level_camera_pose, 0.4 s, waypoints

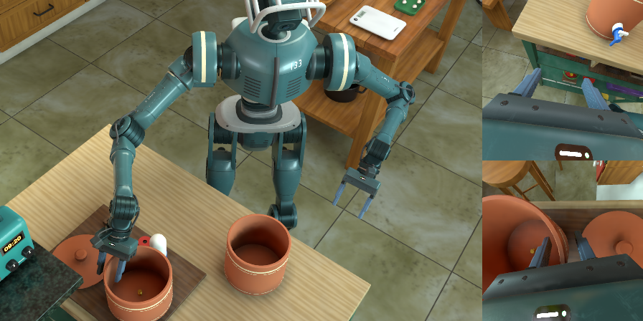R -255 1470 849, -19 87 -45, -93 -1 38, 45. L 455 1488 1127, -40 67 -63, -85 -1 53, 80. Base. Camera 1571, 6 75 66, 100 -8 0
R436867462481587455407499538045 L614872532460567437415499553080 B500500500

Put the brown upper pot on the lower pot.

R436869462481587455407499537045 L614872532460566437415499553080
